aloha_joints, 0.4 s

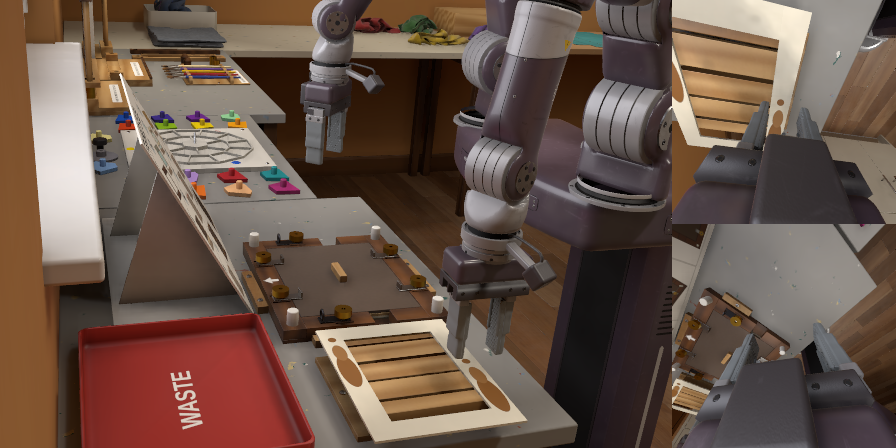R joints 6 1 34 112 1 33 33, 356 -218 153, 1 1 -100, -64 -77 -1, 80. L joints 25 13 38 114 0 15 -115, 312 307 66, 0 0 -100, -100 1 0, 42. Torso joints 671. Base. Camera 752 1054 549, -30 -88 -37, -95 29 6
[0.435, 0.220, 0.668, 1.997, -0.002, 0.263, -2.011, 0.45, 0.103, 0.012, 0.597, 1.951, 0.014, 0.576, 0.575, 0.85, 0.671, 0.000, 0.000, 0.000]

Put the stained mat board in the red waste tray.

[0.435, 0.223, 0.667, 1.994, -0.002, 0.264, -2.012, 0.45, 0.102, 0.013, 0.597, 1.951, 0.014, 0.577, 0.575, 0.85, 0.671, 0.000, 0.000, 0.000]
